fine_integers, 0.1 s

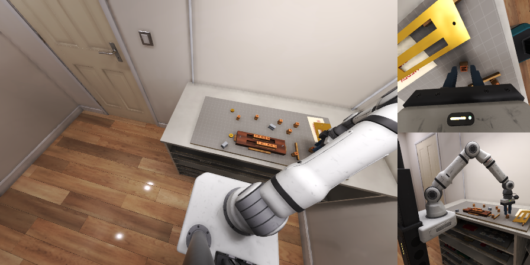R 472 -379 913, 0 0 -100, -91 42 0, 32. Base. Camera -9 168 1574, 52 14 -84, 26 -97 0
47198,-37892,91260,16966,-26416,41,3182,0,0,0

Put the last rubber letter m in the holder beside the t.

47114,-37954,90105,16965,-26416,34,3182,0,-1,0
